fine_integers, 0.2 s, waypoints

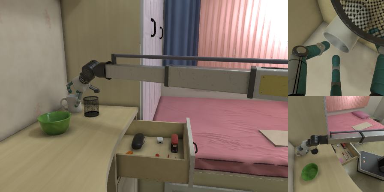R 1105 479 875, 78 14 -61, -34 92 -22, 65, tips 0 -23 147, 66 38 147, -19 11 147. Camera -18 810 1147, 78 -57 -25, -58 -81 0
110478,47893,87508,-5078,21742,-608,6506,0,-2315,14689,6572,3799,14716,-1949,1129,14682

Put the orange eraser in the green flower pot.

109888,47605,89597,-4042,20882,764,6566,0,-2321,14686,6601,3825,14705,-1943,1134,14702
